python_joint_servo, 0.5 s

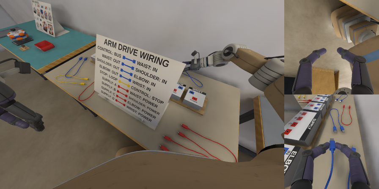R joints 75 43 -77 41 -50 41 127, 591 -321 899, 45 72 -53, 85 -52 1, 9, tips 0 -11 145, 0 14 146. L joints 144 41 -101 133 -83 58 -108, 214 262 1084, -22 3 -97, -30 -95 4, 28, tips 0 23 146, 0 -22 147. Torso joints 467. Base. Head -8 54. Camera 97 -11 1327, 58 -8 -81, -14 -99 0
right.servo_j([1.310, 0.750, -1.352, 0.715, -0.865, 0.719, 2.224])
right.gripper.move(0.009)
right.move_thumb(0.000, -0.011, 0.145)
right.move_index(0.000, 0.014, 0.146)
left.servo_j([2.518, 0.718, -1.754, 2.323, -1.450, 1.012, -1.877])
left.gripper.move(0.028)
left.move_thumb(0.000, 0.023, 0.146)
left.move_index(0.000, -0.022, 0.147)
torso.move(0.467)
base.move(0.000, 0.000, 0.000)
head.move(-0.141, 0.943)

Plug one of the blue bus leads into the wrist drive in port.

right.servo_j([1.697, 0.596, -2.053, 0.632, -0.996, 1.079, 2.071])
right.gripper.move(0.000)
right.move_thumb(0.000, 0.021, 0.124)
right.move_index(0.000, -0.033, 0.111)
left.servo_j([2.520, 0.720, -1.752, 2.325, -1.449, 1.014, -1.874])
left.gripper.move(0.029)
left.move_thumb(0.000, 0.024, 0.146)
head.move(-0.140, 0.941)
